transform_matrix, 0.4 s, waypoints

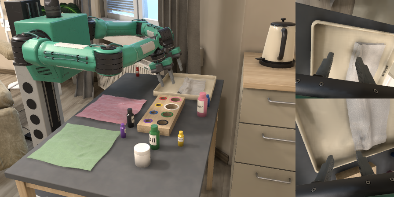R 607 84 868, 33 1 -94, 94 0 33, 49. L 606 290 871, 32 0 -95, 95 0 32, 49. Base. Camera 917 -1161 1355, -29 87 -41, 95 30 -4
right matrix: -0.006 0.945 0.328 0.607 1.000 0.004 0.007 0.084 0.005 0.328 -0.945 0.868; gripper: 0.049
left matrix: 0.001 0.946 0.325 0.606 1.000 -0.001 0.000 0.290 0.001 0.325 -0.946 0.871; gripper: 0.049
base: 0.000 0.000 0.000

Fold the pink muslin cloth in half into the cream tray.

right matrix: -0.002 0.963 0.270 0.596 1.000 0.002 0.000 0.079 0.000 0.270 -0.963 0.913
left matrix: 0.002 0.965 0.262 0.594 1.000 -0.002 0.000 0.284 0.001 0.262 -0.965 0.916
